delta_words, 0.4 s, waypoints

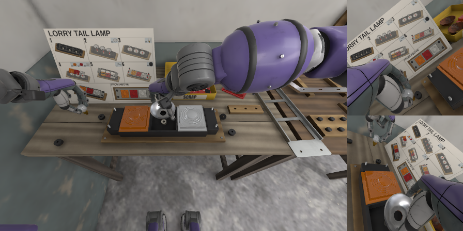R -42 336 275, 0 100 0, -69 0 72, 61, tips 15 -9 124, 16 90 127, 6 45 63, -10 43 56. L -311 318 263, 0 100 0, -4 0 -100, 15, tips 16 -33 124, 25 -62 125, 6 -63 125, -10 -43 56. Base. Head 0 54. Camera 436, 0 81 58, 100 0 0

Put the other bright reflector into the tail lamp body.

R right 0 open 27t501497499i508515497m500545563r500498507 L close 15t504469485i496520491m499512494r500500500 B500500500 E500499
